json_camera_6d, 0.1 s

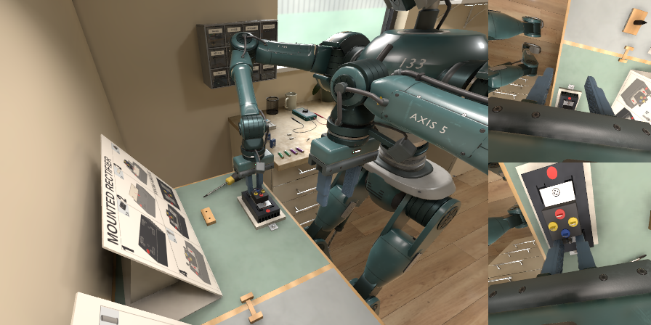R 33 82 747, 6 84 54, -92 25 -31, 20. L 175 61 458, 4 85 53, -92 24 -32, 51. Base. Camera 528, -5 -84 -54
{"right": {"position": [0.033, 0.082, 0.747], "rotation": [0.393, 0.474, -0.788, -0.918, 0.254, -0.305], "gripper": 0.020}, "left": {"position": [0.175, 0.061, 0.458], "rotation": [0.397, 0.474, -0.786, -0.917, 0.245, -0.315], "gripper": 0.051}, "base": [0.000, 0.000, 0.000]}

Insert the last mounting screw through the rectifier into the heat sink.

{"right": {"position": [0.033, 0.082, 0.747], "rotation": [0.393, 0.474, -0.788, -0.918, 0.253, -0.306], "gripper": 0.020}, "left": {"position": [0.175, 0.060, 0.458], "rotation": [0.397, 0.474, -0.786, -0.917, 0.245, -0.315], "gripper": 0.051}, "base": [0.000, 0.000, 0.000]}
